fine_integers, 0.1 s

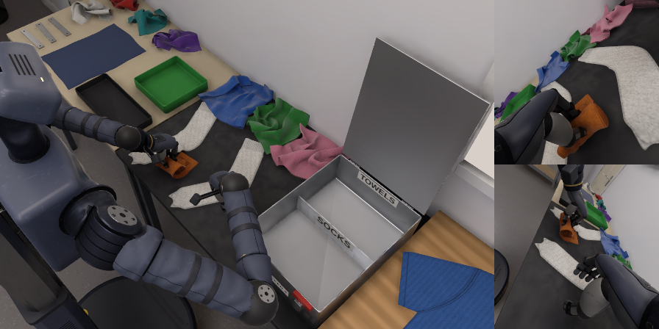R 423 -112 904, 0 0 -100, 36 93 0, 53, tips 15 13 124, 21 81 125, 4 81 125, -12 81 122, -27 82 109. L 421 143 852, 2 0 -100, -100 -2 -2, 9, tips 15 -29 125, 22 -53 126, 2 -52 126, -13 -47 121, -28 -49 110. Base. Camera -26 -738 2062, 41 46 -79, 73 -68 -1
42274,-11182,90370,5775,30833,-5,5257,1512,1304,12432,2132,8059,12514,423,8062,12493,-1243,8064,12181,-2716,8236,10874,42123,14276,85158,-22305,21928,-283,854,1532,-2877,12521,2181,-5301,12642,238,-5162,12633,-1251,-4668,12125,-2804,-4926,10959,0,0,0

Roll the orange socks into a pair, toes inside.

42259,-11173,90361,5774,30835,-1,5251,1517,1311,12434,2129,8073,12515,427,7986,12488,-1241,8104,12110,-2708,8176,10919,42970,14347,85521,-23081,22486,1339,10,1904,-6586,10989,1873,-3049,11607,495,-4112,12051,-1176,-4359,11965,-2795,-4923,10959,3,5,-1
